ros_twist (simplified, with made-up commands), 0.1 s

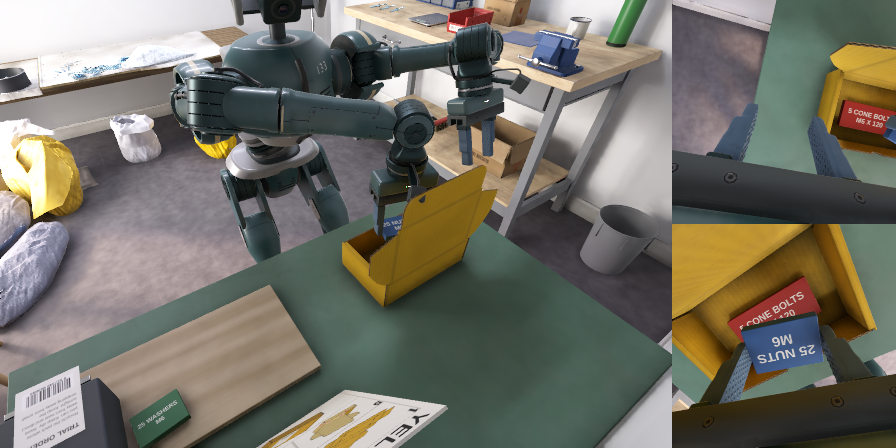R 507 -2 107, 1 0 -100, -28 -96 0, 69. L 492 212 183, 34 0 -94, 2 -100 1, 52. Base. Camera 890 -380 580, -63 39 -67, 54 84 -1

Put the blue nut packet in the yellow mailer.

right_twist: {linear: {x: 0.000, y: 0.000, z: 0.000}, angular: {x: 0.00, y: 0.00, z: 0.00}}
right_gripper: {position: 0.066}
left_twist: {linear: {x: 0.000, y: 0.000, z: 0.000}, angular: {x: 0.00, y: 0.00, z: 0.00}}
left_gripper: {position: 0.052}
cmd_vel: {linear: {x: 0.000, y: 0.000}, angular: {z: 0.00}}
